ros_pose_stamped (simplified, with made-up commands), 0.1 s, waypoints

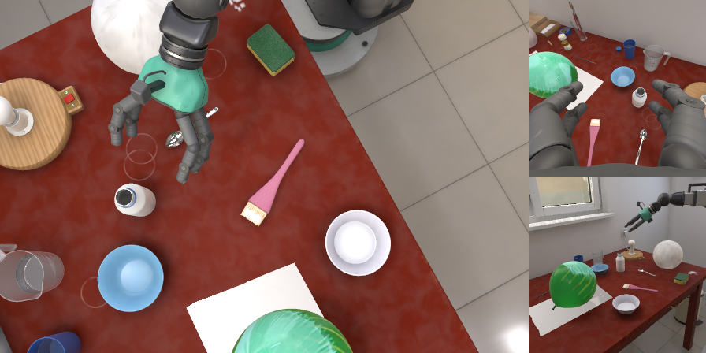R 644 457 1100, 62 48 -62, 54 -84 -11, 98, tips 18 -57 147, 18 57 147, -18 57 147, -18 -57 147. Camera 563 642 1823, -6 -10 -99, -88 47 0
pose: {position: {x: 0.6443, y: 0.4569, z: 1.0998}, orientation: {x: -0.870, y: -0.229, z: -0.402, w: 0.170}}
gripper: {position: 0.0982}
thumb: {thumb_x: 0.0184, thumb_y: -0.0572, thumb_z: 0.1467}
index: {index_x: 0.0184, index_y: 0.0570, index_z: 0.1469}
middle: {middle_x: -0.0184, middle_y: 0.0570, middle_z: 0.1469}
ring: {ring_x: -0.0184, ring_y: -0.0570, ring_z: 0.1469}

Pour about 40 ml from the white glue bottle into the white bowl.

pose: {position: {x: 0.6860, y: 0.4133, z: 1.1174}, orientation: {x: -0.859, y: -0.233, z: -0.428, w: 0.157}}
thumb: {thumb_x: 0.0184, thumb_y: -0.0574, thumb_z: 0.1472}
index: {index_x: 0.0184, index_y: 0.0574, index_z: 0.1468}
middle: {middle_x: -0.0184, middle_y: 0.0574, middle_z: 0.1468}
ring: {ring_x: -0.0184, ring_y: -0.0574, ring_z: 0.1468}
